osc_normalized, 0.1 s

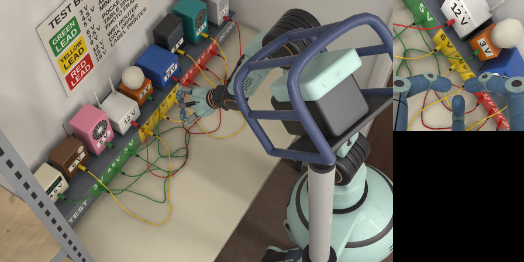R 482 4 185, 73 10 -67, 34 -91 24, 20, tips 0 -19 132, 15 9 132, -15 8 132. Base. Camera -158 716 1541, 34 -41 -84, -83 -55 -7

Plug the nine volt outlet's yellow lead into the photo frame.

[0.048, 0.134, -0.018, 0.000, 0.000, 0.000, 0.69, 0.000, 0.000, 0.000, 0.000, 0.000, 0.000, 0.000, 0.000, 0.000, 0.000, 0.000, 0.000]
